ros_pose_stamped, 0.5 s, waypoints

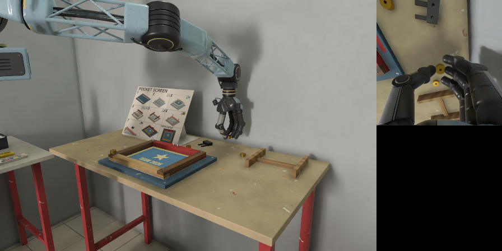R 932 9 81, 1 0 -100, 100 9 1, 19, tips 0 -20 174, 30 16 176, 0 23 178, -30 16 176. Camera 169 -948 433, 48 84 -25, 86 -50 -2
pose: {position: {x: 0.9317, y: 0.0094, z: 0.0806}, orientation: {x: 0.676, y: 0.737, z: 0.002, w: 0.004}}
gripper: {position: 0.0195}
thumb: {thumb_x: 0.0000, thumb_y: -0.0199, thumb_z: 0.1743}
index: {index_x: 0.0303, index_y: 0.0161, index_z: 0.1762}
middle: {middle_x: 0.0000, middle_y: 0.0229, middle_z: 0.1781}
ring: {ring_x: -0.0303, ring_y: 0.0160, ring_z: 0.1760}

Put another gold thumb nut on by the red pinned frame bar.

pose: {position: {x: 0.8012, y: -0.0247, z: 0.0998}, orientation: {x: 0.532, y: 0.846, z: 0.027, w: 0.015}}
gripper: {position: 0.0045}
thumb: {thumb_x: 0.0000, thumb_y: -0.0139, thumb_z: 0.1721}
index: {index_x: 0.0303, index_y: 0.0168, index_z: 0.1758}
middle: {middle_x: 0.0000, middle_y: 0.0128, middle_z: 0.1751}
ring: {ring_x: -0.0303, ring_y: 0.0167, ring_z: 0.1759}
